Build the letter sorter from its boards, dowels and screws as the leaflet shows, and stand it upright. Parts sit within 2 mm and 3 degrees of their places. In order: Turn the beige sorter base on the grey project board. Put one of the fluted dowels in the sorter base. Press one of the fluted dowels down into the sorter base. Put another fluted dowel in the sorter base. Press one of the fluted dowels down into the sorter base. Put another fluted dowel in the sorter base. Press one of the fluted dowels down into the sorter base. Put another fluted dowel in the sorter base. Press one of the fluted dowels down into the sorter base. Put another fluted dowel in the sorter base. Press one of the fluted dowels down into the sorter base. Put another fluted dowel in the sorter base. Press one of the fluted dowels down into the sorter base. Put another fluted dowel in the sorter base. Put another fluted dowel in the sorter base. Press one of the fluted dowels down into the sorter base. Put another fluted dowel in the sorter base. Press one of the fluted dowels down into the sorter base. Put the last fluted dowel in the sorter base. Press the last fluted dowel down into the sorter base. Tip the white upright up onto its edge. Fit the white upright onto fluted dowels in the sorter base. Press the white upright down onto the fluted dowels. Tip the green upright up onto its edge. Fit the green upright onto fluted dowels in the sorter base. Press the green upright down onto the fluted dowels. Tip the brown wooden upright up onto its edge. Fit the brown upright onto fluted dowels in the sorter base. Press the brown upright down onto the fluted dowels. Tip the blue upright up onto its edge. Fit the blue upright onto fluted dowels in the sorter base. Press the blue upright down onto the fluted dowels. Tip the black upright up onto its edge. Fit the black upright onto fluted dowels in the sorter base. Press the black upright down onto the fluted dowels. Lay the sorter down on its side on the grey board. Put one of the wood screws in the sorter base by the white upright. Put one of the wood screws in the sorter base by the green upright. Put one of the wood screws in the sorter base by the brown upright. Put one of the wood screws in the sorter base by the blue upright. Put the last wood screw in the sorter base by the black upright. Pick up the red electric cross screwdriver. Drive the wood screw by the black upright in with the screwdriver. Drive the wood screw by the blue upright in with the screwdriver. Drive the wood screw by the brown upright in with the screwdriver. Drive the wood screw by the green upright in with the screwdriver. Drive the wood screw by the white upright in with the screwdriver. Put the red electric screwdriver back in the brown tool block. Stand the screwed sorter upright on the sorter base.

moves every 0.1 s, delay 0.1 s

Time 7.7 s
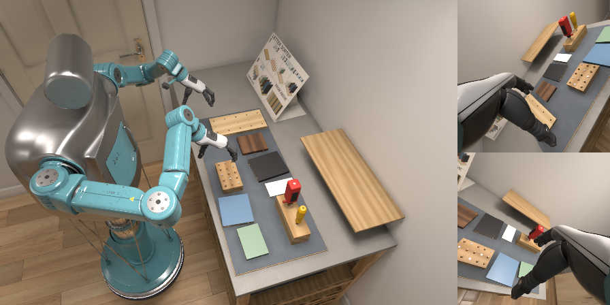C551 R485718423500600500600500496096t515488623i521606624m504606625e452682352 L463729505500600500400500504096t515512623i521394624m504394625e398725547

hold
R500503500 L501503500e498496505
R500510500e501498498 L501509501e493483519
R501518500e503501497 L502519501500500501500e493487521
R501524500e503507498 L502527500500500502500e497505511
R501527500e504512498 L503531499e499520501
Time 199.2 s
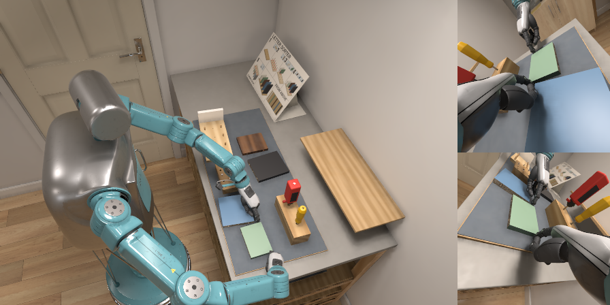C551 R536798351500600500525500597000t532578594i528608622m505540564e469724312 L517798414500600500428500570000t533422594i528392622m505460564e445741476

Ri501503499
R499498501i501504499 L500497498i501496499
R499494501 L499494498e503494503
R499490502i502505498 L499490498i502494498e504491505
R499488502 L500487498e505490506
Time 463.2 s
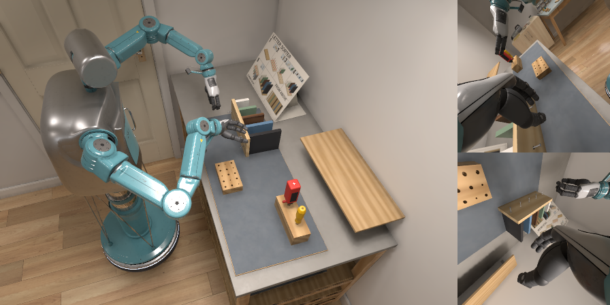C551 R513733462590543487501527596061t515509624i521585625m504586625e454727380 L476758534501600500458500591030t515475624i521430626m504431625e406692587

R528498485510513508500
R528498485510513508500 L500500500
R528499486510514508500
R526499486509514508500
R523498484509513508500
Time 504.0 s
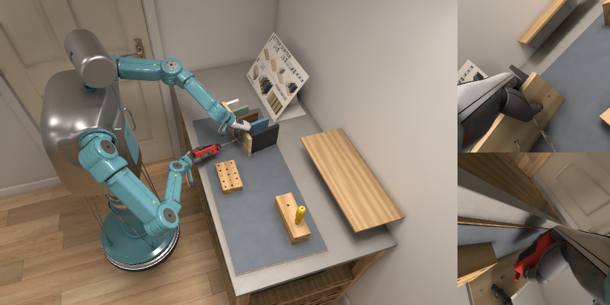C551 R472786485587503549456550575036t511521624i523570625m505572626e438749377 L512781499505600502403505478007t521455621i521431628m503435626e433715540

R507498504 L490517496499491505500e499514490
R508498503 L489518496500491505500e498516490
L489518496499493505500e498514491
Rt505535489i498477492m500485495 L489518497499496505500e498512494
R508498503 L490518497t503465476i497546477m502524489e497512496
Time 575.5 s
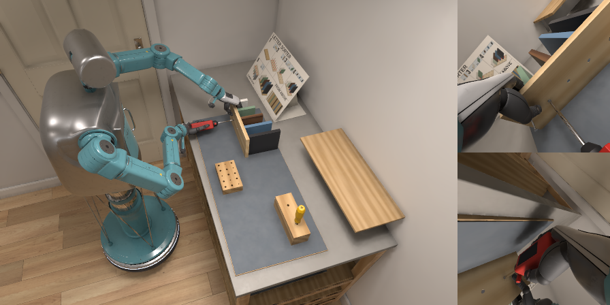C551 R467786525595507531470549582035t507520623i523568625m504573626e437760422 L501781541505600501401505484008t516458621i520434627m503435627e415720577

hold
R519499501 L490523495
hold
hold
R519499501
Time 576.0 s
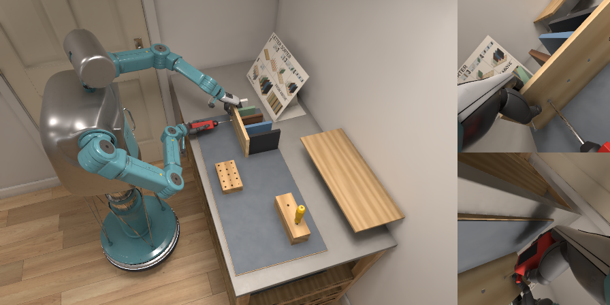C551 R468786525595508531470550581035t507520623i523568625m504573626e438760422 L501781541505600501401505484008t516458621i520434627m503435627e415720577

hold
R519499501
hold
R520499501
hold
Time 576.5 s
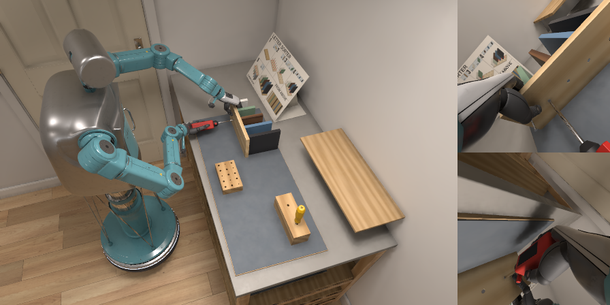C551 R468786525595508531470550581035t506520623i523568625m504573626e438760422 L501781541505600501401505484008t516458621i520434627m503435627e415720577

hold
L490523495499501506500
R521498501
hold
hold
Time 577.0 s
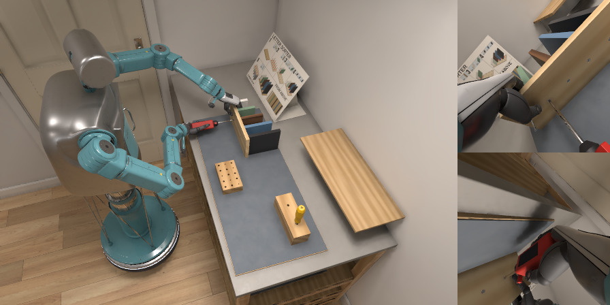C551 R468786526595508531469550581035t504520623i523567625m505573626e438760422 L501781541505600501401505484008t516458621i520434627m503435627e415720577

hold
hold
R521499500
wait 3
R521499500503501501500
hold
L489524495
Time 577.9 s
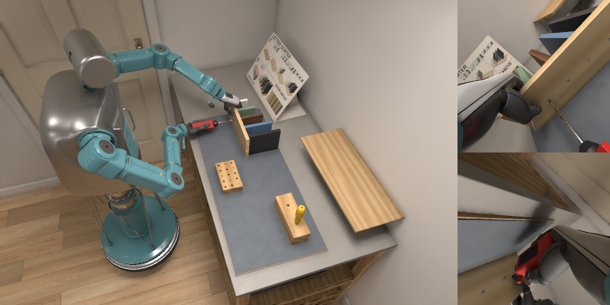C551 R468786525595508531469550581035t505520623i523567625m505573626e438760422 L501781541505600501401505484008t516458621i520434627m503435627e415720577

R521499501
hold
hold
hold
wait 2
Lt506466478
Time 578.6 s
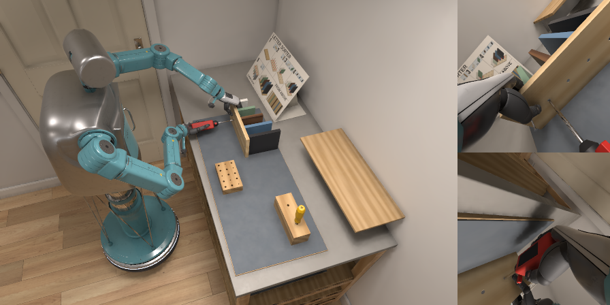C551 R468786525595508532469549581035t505520623i523567625m505573626e438760422 L501781541505600501401505484008t516457621i520434627m503435627e414720577

hold
Li498542479m502524489
Lt506466478
L490523495
hold
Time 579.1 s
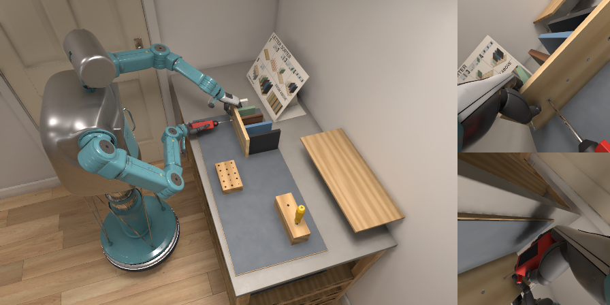C551 R468786525595508532469549581035t505520623i523567625m505573626e438760422 L501781541505600501401505484008t516457621i521433628m498435627e414721577

Lt506467480i498542480m507523490
hold
Lt505468480i498541480
hold
Lt504470482i498541481m503523490
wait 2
R519499500501501500500 L492517496499501504500
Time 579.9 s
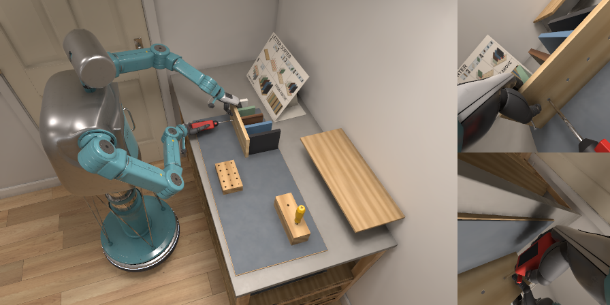C551 R468786525595508532469549581035t505520623i523567625m505573626e438760422 L501781541505600501401505484008t517456620i521432628m502434627e414721577

R516499500 L494511497499501503500
R510499500 L496506498500500502500
R504499499501501501500 L497502499500500501500
R498499499 L497501499
R492499497500501501500 L497501499500500501500
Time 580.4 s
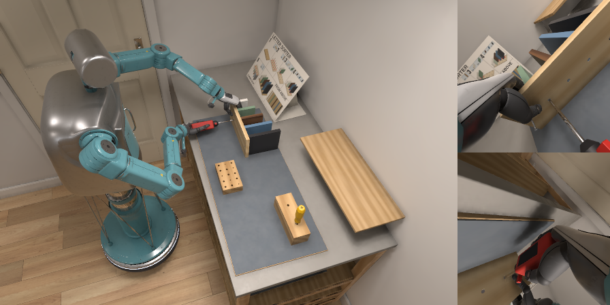C551 R468786525595507532469550581035t506520623i523568625m505573626e438760421 L501781542506600501401506484008t517458621i521434628m503435627e414721577

R484500496e497503498 Lt504469482i498538482m502521490
R479501496 Lt503469482i498536483m502519491
R480500501t507535489m500486495 Lt503470483i498535484
R483499507 Lt502471484i498534485m502518492
R487499516501501500500
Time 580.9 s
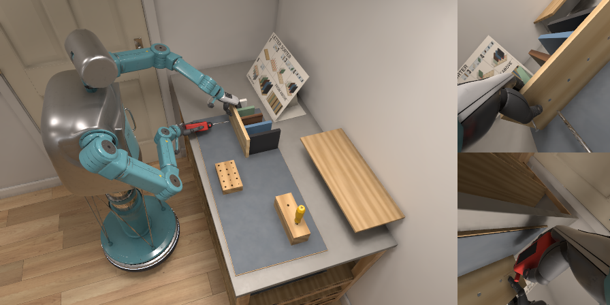C551 R459786525595508531470550581036t510520623i523569625m504573626e435762421 L500781541505600501401505484009t518459622i522435628m503436627e414721578

R490500522t505535489 Lt502472484m502517492
R492500525500501499500 Lt502472485i498533485
R494499523500501499500
R497500516500501500500 Lt502470483i498534485
R499500509t505534490i498479493
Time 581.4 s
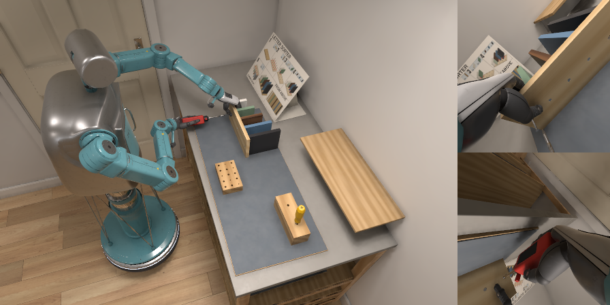C551 R455786536596507529472550582036t508520623i523569625m504573626e430763433 L500781542505600501402505484009t518459622i523435628m504436627e414720578

R500500504 Lt502469482i497534484m501518492
R500499502
Rt504533490
hold
Rt503532490
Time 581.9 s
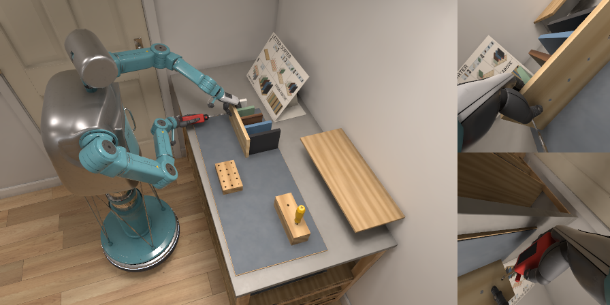C551 R455786537596507529472550582036t508520623i522569625m504573626e429763435 L500781541505600501402505484009t518459622i522435627m505436627e414720578

R500500499i498480493
R500500497500498500500
R500500496500497500500t504532491
R501501496500497500500
R502501497
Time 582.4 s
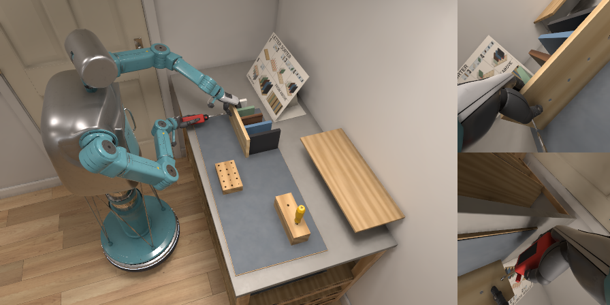C551 R455786536595507531470550581036t507520623i522569625m504573626e430763434 L500781541505600501402505483009t518459622i522435627m505436627e414720578

R502500499
R502499500t503532490 Lt503468481i497535484
R503500501
R503500501
R503499501
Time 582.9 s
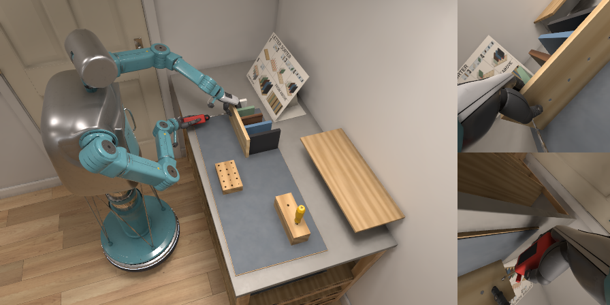C551 R457786536594507532469550581035t506520623i522569625m504573626e431763433 L500781541505600501402505483009t518459622i522435628m505436627e414720578

R503499501
R503499501
R504499501
R505498501t503533490i499479493m501486495
R506498501
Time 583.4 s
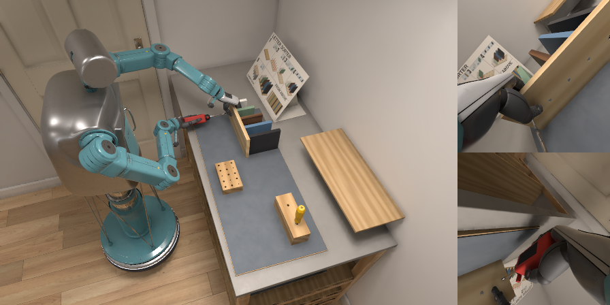C551 R457786537594507532469550581035t506520623i522569625m504573626e432762433 L500781542505600501402505483009t518459622i522435628m505436627e414721578

R506498501
R506499501 L498502499
Rt502532490
hold
R504499500500500500500 Li497534485m499518492
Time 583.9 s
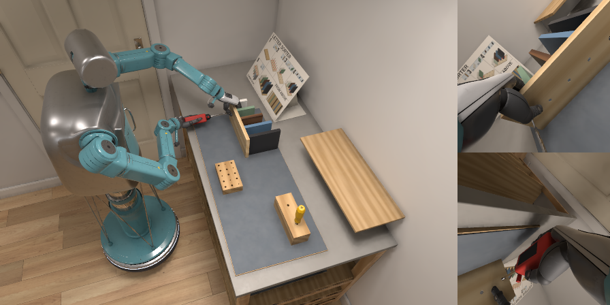C551 R458786537594507532469550581035t505521623i523569625m505573626e432762433 L500781542505600501402505483009t518459622i522435628m505436627e414721578

hold
hold
hold
Lt504469482m502516493
hold
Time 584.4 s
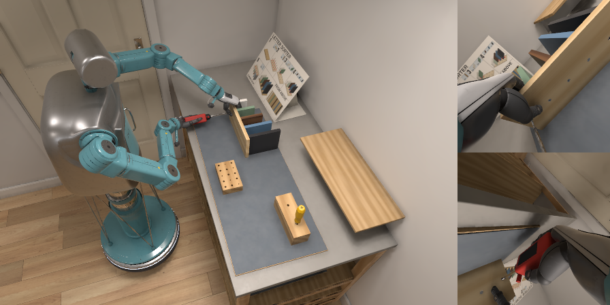C551 R458786537594507533468550581035t505521623i523569625m505573626e432762433 L501781541505600501401506484009t517459621i522435628m502436627e414721578

hold
hold
R504499501 L496505499500498502500t504470483i498533486
R505499501 L494509499500496503500
R505499501 L492512499500496503500e501501498
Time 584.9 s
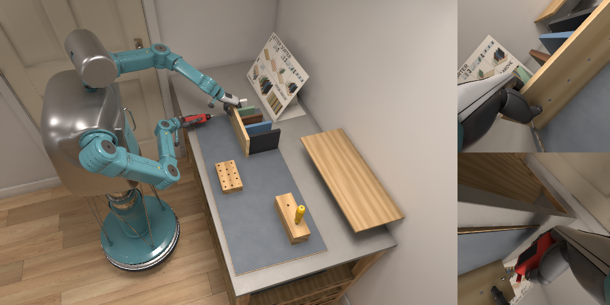C551 R458786537594507533468550581035t505521623i523568625m505573626e432762433 L500781541505600501402505482009t517459621i521434628m503435627e414721577

R506499502 L491516499500496504500t505469482i499534485m502518492
R506499502500501499500 L489519499500495505500t504472484i499537483m502521490
R507499502 L488522499500495505500t504471483
L488522499t504469482i498540481m501523490
Lt506466479i498542479m502525489
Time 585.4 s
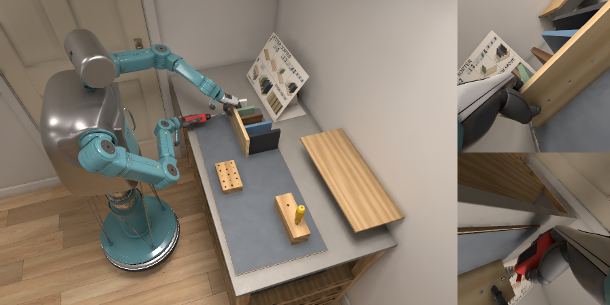C551 R458786537594506532469550581035t505521623i523568625m505573626e431762434 L500781541505600502403505475009t516457621i521433628m503433627e415720576

R508499501 L489522500500499506500t506465477i498543477m502526488
hold
R508498501 Li497543477
R509498502 L489520499500499505500t506464476i497544477
hold
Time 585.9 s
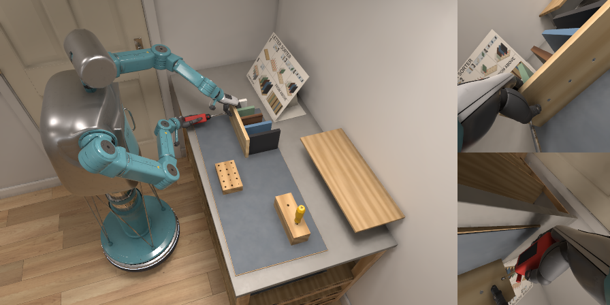C551 R458786537594506532469550581035t505521623i523568625m505573626e431762434 L500782541505600502404505474009t516457620i522433628m507433627e415721576

hold
hold
R509499501 L489520499499499506500
hold
R509498501
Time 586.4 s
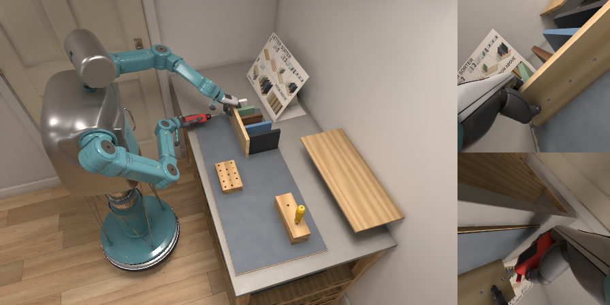C551 R459786538595506532469550581035t505521623i523568625m505573626e432762434 L500782541505600502404505473009t516456620i522433628m507433627e415721576

R509498502
hold
hold
R510499501
hold
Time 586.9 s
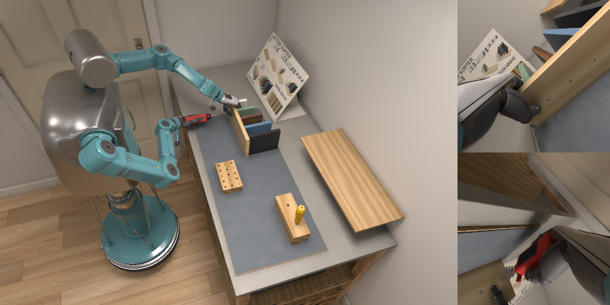C551 R459786538595506532469550581035t505521623i523568625m505573626e432761434 L500782541505600502404505473009t516456620i522433628m507433627e415721576

L489520498499499505500
R510498502
hold
Rt502531491i498481494m500487496
Rt512532491m499486496 L489519498500499506500
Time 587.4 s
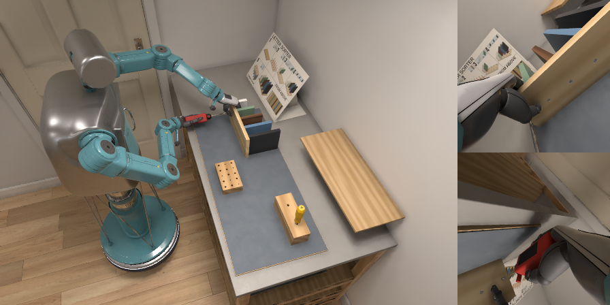C551 R459786538595506532469550581035t505521623i523568625m505573626e432761434 L500782541505600502404505472009t516456620i522433628m507432627e415721576

R511499502
hold
hold
R511499501
hold
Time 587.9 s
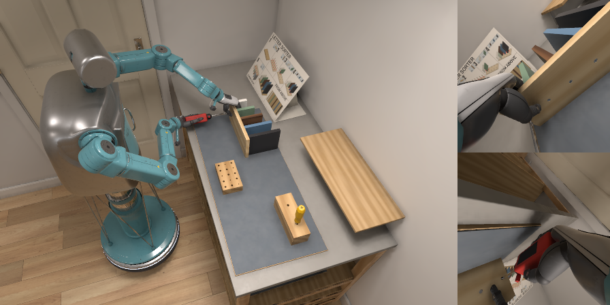C551 R459786538594506532469550581036t508520623i523569625m504573626e432761434 L500782541505600503404505471009t516456620i522433628m507432628e415721575

R511499501 L489519498499499505500
hold
R512500501
hold
hold
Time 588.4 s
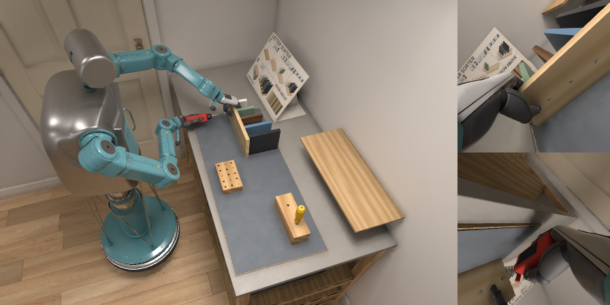C551 R459786538594506532469551581036t508520623i523569625m504573626e432761435 L500782541505600503405506470009t516456620i522433628m507432628e415721575

R512499501 L489519498499499506500
hold
hold
R512500501
hold
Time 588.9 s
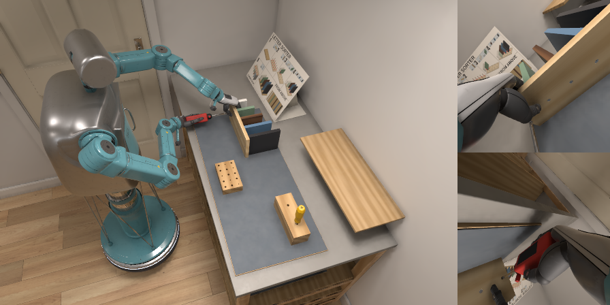C551 R460786538594506532469551581036t508520623i523569625m504573626e432761435 L500782541505600502405505470009t516456620i522433628m508432628e415721575

R512499501
R512499501
hold
hold
hold
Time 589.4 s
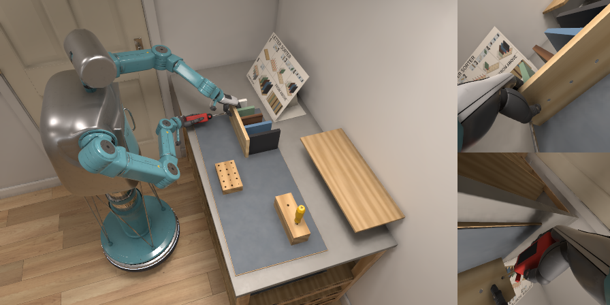C551 R460786538594506532469551581036t508520623i523569625m504573626e432761435 L500782541505600502405505470009t516456620i522433628m508432628e415721575

hold
hold
hold
hold
hold
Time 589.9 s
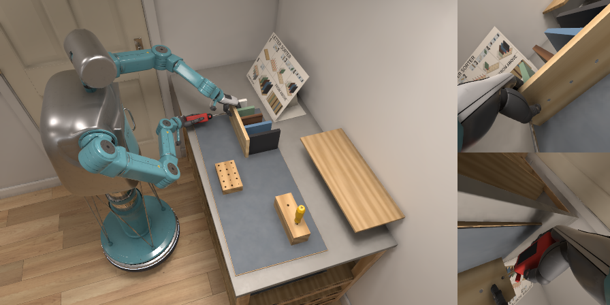C551 R460786538594506532469551581036t508520623i523569625m504573626e432761435 L500782541505600502405505470009t516456620i522433628m508432628e415721575

hold
R511500501
R511500501501500501500
R512499501 L490519498499499506500
hold
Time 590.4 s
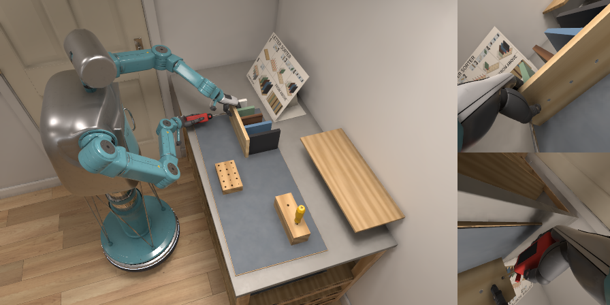C551 R460786538594506533469551581036t508520623i523568625m504573626e432761435 L500782541505600502405505470009t516456620i522433628m508432628e415721575

hold
R512500501
hold
L489520498
R513500501 L489520498500499505500
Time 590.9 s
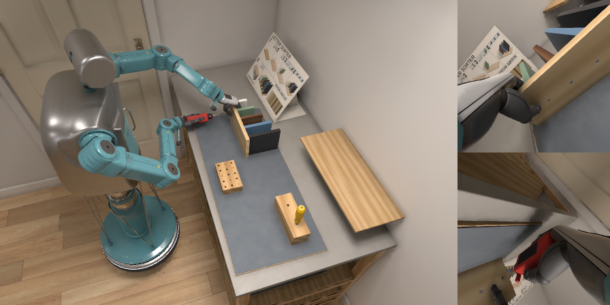C551 R461786538594506533469550581036t508520623i523568625m504573626e432761434 L500782541504600502405505469009t516456620i522433628m508432628e416721575

hold
hold
hold
R513499501
hold
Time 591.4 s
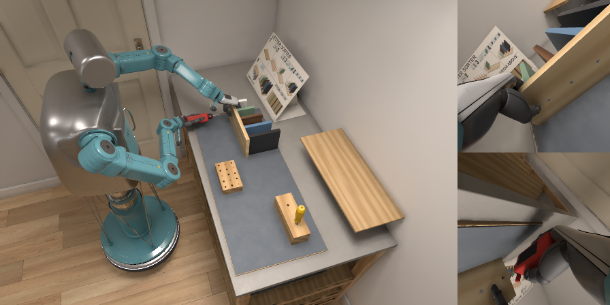C551 R461786538594506533469550581036t508520623i523568625m504573626e432761434 L500782541505600503405506468009t516456620i522433628m508432628e416721575

R513500501
R514500501 L489520497
L489520497499499506500
hold
R514499501501500501500
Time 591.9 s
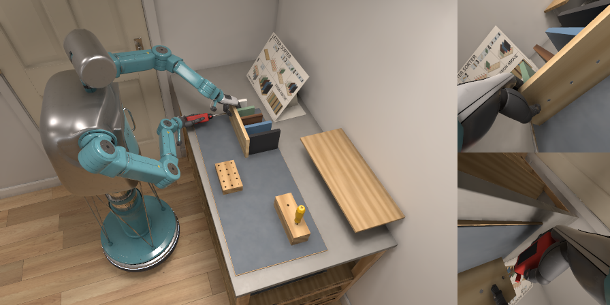C551 R461786538594506533469551580036t508520623i523568625m504573626e433761434 L500782541505600503406506468009t516455620i522433628m508431628e416721575

hold
L490521497
R514500501
hold
R514499501
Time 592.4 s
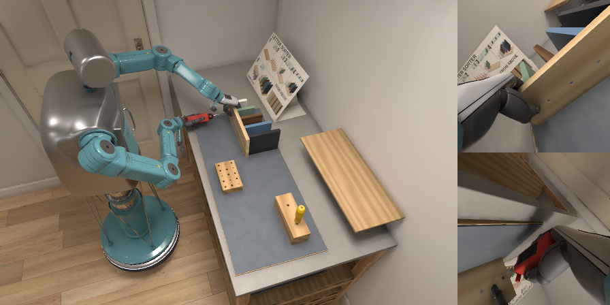C551 R461786538594506533468550580036t508520623i523568625m504573626e433761434 L500782541505600503406506467009t516456620i522433628m508431628e416721574

hold
R514499502
R515500502
L489521497499499506500
R515499501502500501500
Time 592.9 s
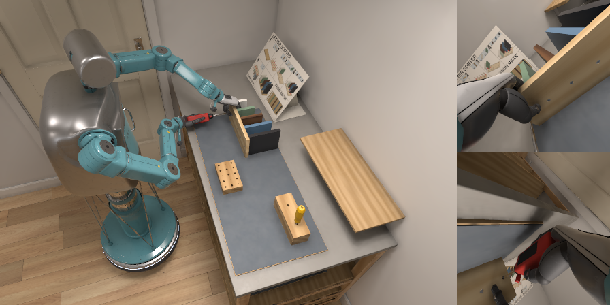C551 R461786538594506533468550580036t508520623i523568625m504573626e433760434 L500782541505600503406506467009t515455620i522433628m508431628e416721574

R515499501
hold
L489522497
R515499502
hold
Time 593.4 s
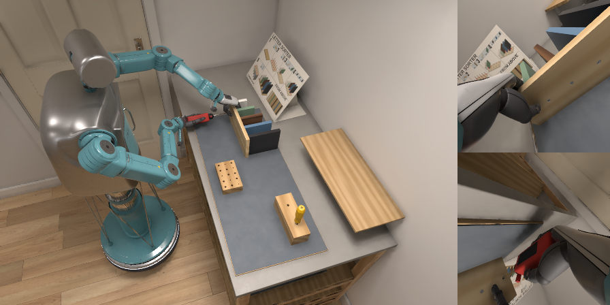C551 R462786538594506534468550581036t508520623i523568625m504573626e433761434 L500782541505600503406506466009t515455620i522433628m508431628e416721574

R515499501
R516499501
hold
hold
hold
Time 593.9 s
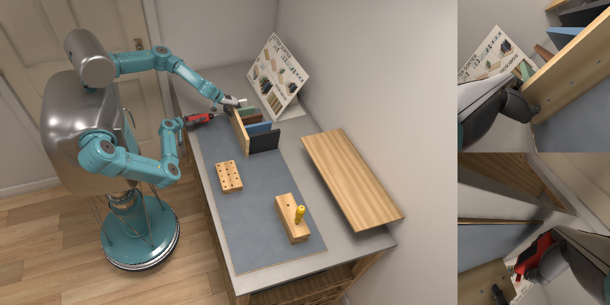C551 R462786538594506534468550581036t508520623i523568625m504573626e433760434 L500782541505600503406506466009t515455620i522433628m508431628e416721574

hold
hold
hold
hold
hold
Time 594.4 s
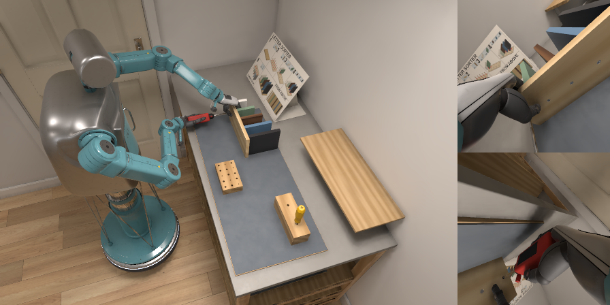C551 R462786538594506534468550581036t508520623i523568625m504573626e433760434 L500782541505600503406506466009t515455620i522433628m508431628e416721574

R515499502
hold
R515499502 L489523497
hold
R516499502
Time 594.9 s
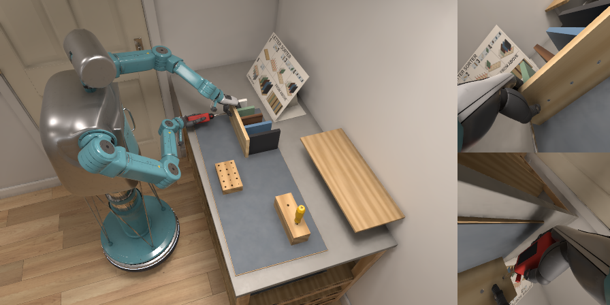C551 R462786539594506534468550581036t508520623i523568625m504573626e433760434 L500782541505600503406506466009t515455620i522433628m508431628e416721574

hold
hold
hold
R516499502
hold
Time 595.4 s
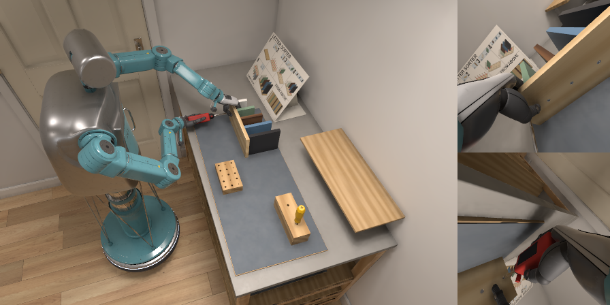C551 R463786539594506534468550581036t508520623i523568625m504573626e433760434 L500782541505600503406506466009t515455620i522433628m508431628e416722574

R517499502501501501500
L489523496
hold
hold
R517499501
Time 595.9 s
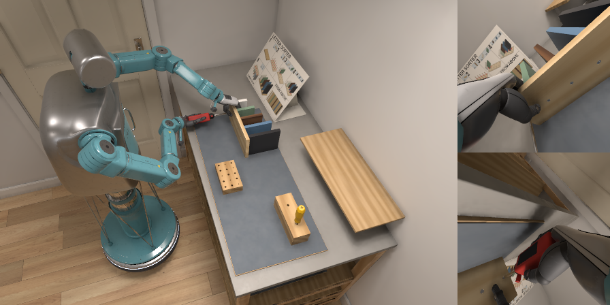C551 R463786539594506533468550581036t507520623i523568625m504573626e433760435 L500782541505600503406506466009t515455620i522433628m508431628e416722574

L488524496
R518499501
hold
hold
R518500502
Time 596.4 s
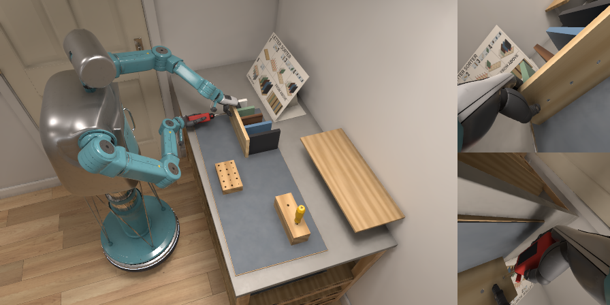C551 R463786539594506533468550581036t507520623i523568625m504573626e433760434 L500782541505600503406506466008t515455620i522432628m508430628e416722574

hold
hold
R518499501
L489524496
R518499501
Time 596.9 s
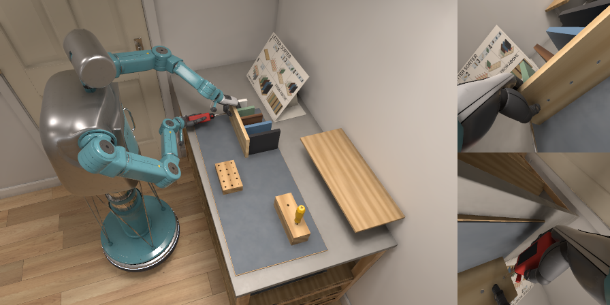C551 R463786539594506533468550581036t507520623i523568625m504573626e433760435 L500782541505600503406506466008t515454620i522432628m508430628e416722574

R519499502
hold
hold
hold
R519499502 L488525496
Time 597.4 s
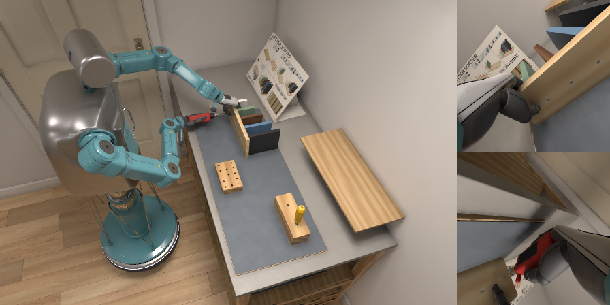C551 R463786539594506533468550581036t507520623i523568625m504573626e433760435 L500782541505600503406506466008t515454620i522432628m508430628e416722574

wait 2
R520499501
R520499501502501501500
hold
R520499502
hold
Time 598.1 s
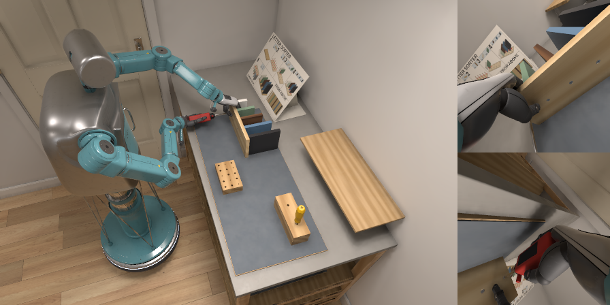C551 R463786539594506533468550580035t507520623i523568625m504573626e433760435 L499782541505600503406506466008t515454619i522431628m508430628e416722574

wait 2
L489525496
R520498501
Re509494499
Rt510531491i497482494
R519499501502500501500
R519498501
